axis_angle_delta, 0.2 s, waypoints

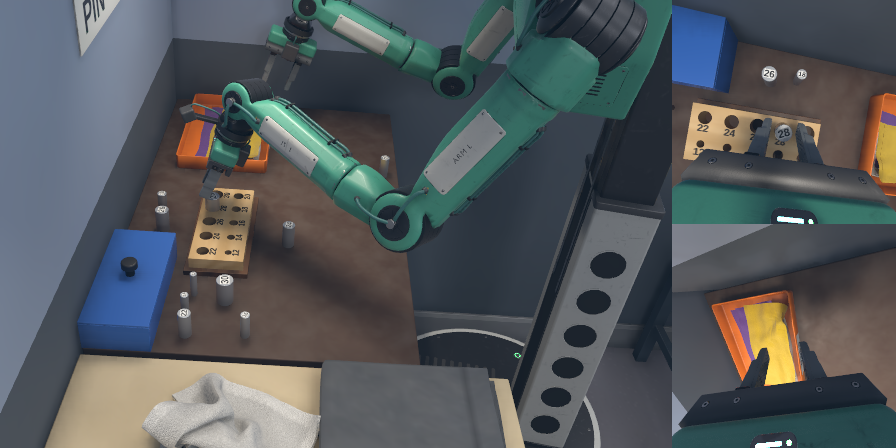R 634 -303 125, 31 6 -95, -93 -18 -31, 45. L 666 118 88, 36 6 -93, 19 -98 1, 36. Base. Camera 272 1252 899, 9 -80 -60, -98 -18 8

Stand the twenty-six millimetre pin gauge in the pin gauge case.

right position: 0.0 0.0 0.0
left position: 2.3 1.6 0.5; rotation: 0.25 0.96 0.07 0.1
base: 0.0 0.0 0.0
